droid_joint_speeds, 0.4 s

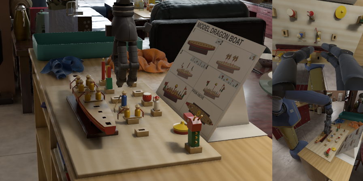R joints 122 37 -127 104 -70 21 -99, 767 -271 152, -2 -3 -100, -34 -94 4, 21, tips 0 -23 176, 15 22 178, -15 21 178. Torso joints 628. Camera 41 -1227 525, 60 73 -32, 78 -62 2

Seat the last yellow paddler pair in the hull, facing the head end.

[-0.16, -0.01, -0.06, -0.16, 0.08, -0.08, -0.07, 0.86, 0.000, 0.000, 0.000, 0.000, 0.000, 0.000, 0.000, 0.000, 0.000, -0.002]
